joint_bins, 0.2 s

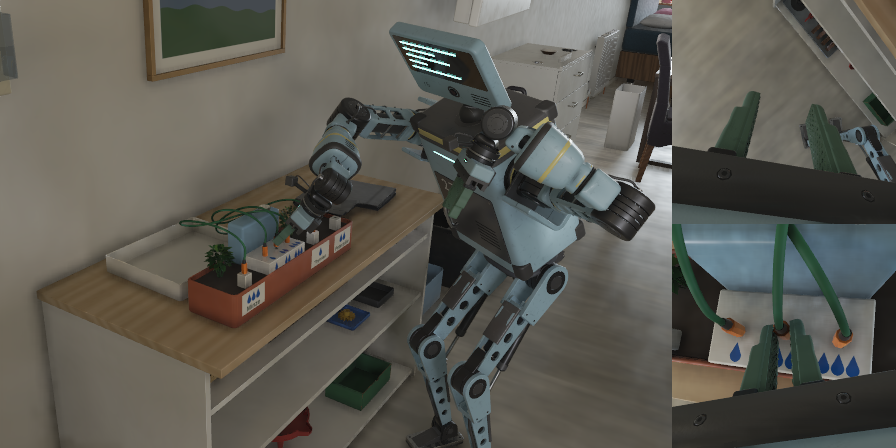R joints 133 -5 -119 64 79 -82 111, 658 -40 145, 48 -42 -77, -66 -75 -1, 12. L joints 149 74 -84 121 -72 97 -153, 418 332 339, 34 -16 -93, -39 -92 1, 43. Torso joints 389. Base. Camera 1331 1457 905, -45 -80 -40, -88 47 5

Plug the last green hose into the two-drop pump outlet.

128 128 128 128 128 128 128 0 128 128 128 128 128 128 128 99 128 128 128 128
